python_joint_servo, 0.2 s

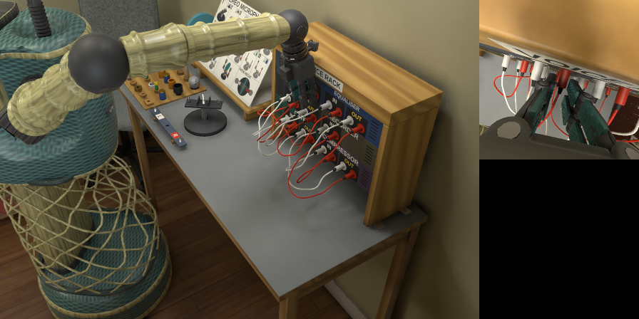R joints 133 28 54 90 -54 -65 8, 826 -74 1100, 20 17 -96, 64 -77 0, 21. Torso joints 531. Camera 834 -1209 1827, -13 75 -65, 99 15 -3
arm.servo_j([2.319, 0.491, 0.945, 1.576, -0.950, -1.130, 0.134])
arm.gripper.move(0.021)
torso.move(0.531)

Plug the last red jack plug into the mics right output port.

arm.servo_j([2.338, 0.503, 0.946, 1.586, -0.942, -1.143, 0.131])
arm.gripper.move(0.028)
